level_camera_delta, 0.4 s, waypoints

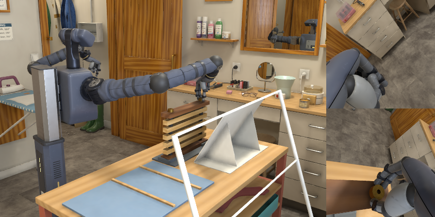R 200 426 1784, 0 100 0, -36 0 93, 24, tips 15 27 124, 24 66 125, 6 66 125, -10 40 66, -21 39 60. L -460 413 2412, 3 100 2, -78 3 -62, 0, tips 21 -44 80, 17 -47 124, 6 -44 74, -10 -40 66, -22 -39 60. Base. Camera 687, 0 26 97, 100 0 0

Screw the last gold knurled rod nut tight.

R500500500500496500483t501509497i499496499m500496498r500500497l500500498 L500500499500500500500t500500500i500499500m500501501r500500501l500500500 B500500501
